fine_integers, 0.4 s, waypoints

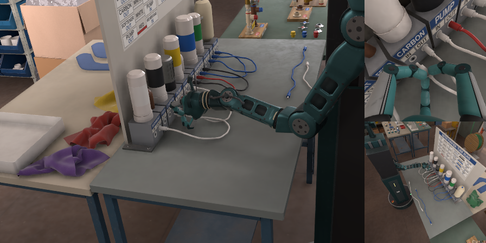R -111 -595 40, -35 -67 -66, -32 75 -58, 7, tips 0 -6 129, 13 8 136, -12 7 136. Base. Camera 1211 -18 850, -79 -35 -50, -33 94 -12
-11123,-59493,3969,2501,-24929,9503,668,0,-553,12880,1313,758,13637,-1233,712,13640,0,0,0

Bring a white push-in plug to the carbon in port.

-11059,-59835,3851,2522,-24946,9497,0,0,-637,13033,9,-44,12531,69,-89,12531,1,0,-1
